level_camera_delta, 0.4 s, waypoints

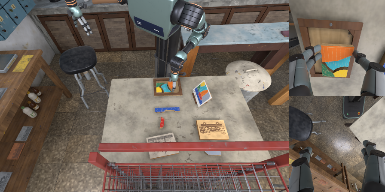R -433 542 915, 0 100 0, 76 0 -65, 126, tips 0 -75 146, 12 74 147, -12 74 147. L 175 914 713, 0 100 0, 0 0 -100, 79, tips 0 49 146, 12 -47 147, -12 -47 147. Base. Camera 968, -4 83 56, 100 5 0

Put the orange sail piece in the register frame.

R500500500 L498512499500500500485t500491500i500507500m500507500 B500500500
